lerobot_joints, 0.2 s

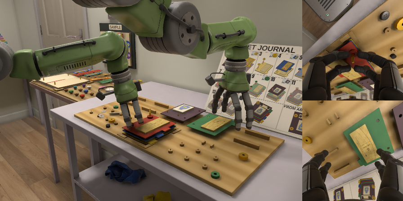R joints -2 18 29 44 144 111 86, 586 -177 870, -1 0 -100, 49 87 0, 120, tips 18 -68 146, 18 68 147, -18 68 147, -18 -68 147. L joints -25 -21 22 99 35 -104 -69, 385 46 846, 18 -13 -97, 60 80 0, 15, tips 18 17 131, 18 -14 131, -18 -11 129, -18 11 129. Torso joints 817. Base. Camera -100 -529 1183, 66 68 -33, 71 -70 -2
{"right_j1.pos": -2.2, "right_j2.pos": 18.4, "right_j3.pos": 28.5, "right_j4.pos": 43.8, "right_j5.pos": 144.2, "right_j6.pos": 111.0, "right_j7.pos": 85.5, "right_grip.pos": 95, "right_thumb_x.pos": 18.2, "right_thumb_y.pos": -68.2, "right_thumb_z.pos": 146.4, "right_index_x.pos": 18.4, "right_index_y.pos": 67.6, "right_index_z.pos": 146.9, "right_middle_x.pos": -18.4, "right_middle_y.pos": 67.9, "right_middle_z.pos": 146.7, "right_ring_x.pos": -18.4, "right_ring_y.pos": -67.9, "right_ring_z.pos": 146.7, "left_j1.pos": -24.7, "left_j2.pos": -21.5, "left_j3.pos": 21.7, "left_j4.pos": 98.9, "left_j5.pos": 35.2, "left_j6.pos": -104.2, "left_j7.pos": -69.1, "left_grip.pos": 12, "left_thumb_x.pos": 18.4, "left_thumb_y.pos": 16.7, "left_thumb_z.pos": 131.2, "left_index_x.pos": 18.4, "left_index_y.pos": -14.5, "left_index_z.pos": 130.6, "left_middle_x.pos": -18.4, "left_middle_y.pos": -10.9, "left_middle_z.pos": 129.4, "left_ring_x.pos": -18.4, "left_ring_y.pos": 10.8, "left_ring_z.pos": 129.2, "t1.pos": 816.7, "forward.pos": 0.0, "left.pos": 0.0, "turn_left.pos": 0.0}

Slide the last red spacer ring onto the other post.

{"right_j1.pos": -3.6, "right_j2.pos": 18.9, "right_j3.pos": 26.7, "right_j4.pos": 45.6, "right_j5.pos": 143.9, "right_j6.pos": 111.7, "right_j7.pos": 103.0, "right_grip.pos": 95, "right_thumb_x.pos": 18.2, "right_thumb_y.pos": -68.1, "right_thumb_z.pos": 146.5, "right_index_x.pos": 18.4, "right_index_y.pos": 67.9, "right_index_z.pos": 146.8, "right_middle_x.pos": -18.4, "right_middle_y.pos": 68.0, "right_middle_z.pos": 146.7, "right_ring_x.pos": -18.4, "right_ring_y.pos": -68.0, "right_ring_z.pos": 146.7, "left_j1.pos": -24.7, "left_j2.pos": -21.9, "left_j3.pos": 22.9, "left_j4.pos": 99.7, "left_j5.pos": 36.3, "left_j6.pos": -106.3, "left_j7.pos": -68.1, "left_grip.pos": 19, "left_thumb_x.pos": 18.4, "left_thumb_y.pos": 21.7, "left_thumb_z.pos": 131.2, "left_index_x.pos": 18.4, "left_index_y.pos": -20.5, "left_index_z.pos": 130.6, "left_middle_x.pos": -18.4, "left_middle_y.pos": -18.9, "left_middle_z.pos": 130.4, "left_ring_x.pos": -18.4, "left_ring_y.pos": 18.8, "left_ring_z.pos": 130.2, "t1.pos": 816.7, "forward.pos": 0.0, "left.pos": 0.0, "turn_left.pos": 0.0}
